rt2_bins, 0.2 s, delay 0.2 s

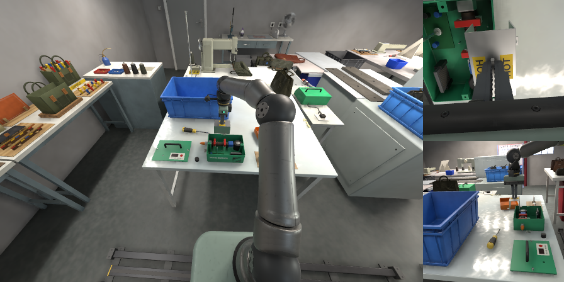R 674 105 180, 0 0 -100, 100 -2 0, 3. Base. Camera 13 152 704, 69 2 -72, 2 -100 0

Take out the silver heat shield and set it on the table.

0 147 124 104 128 128 128 255 128 128 128
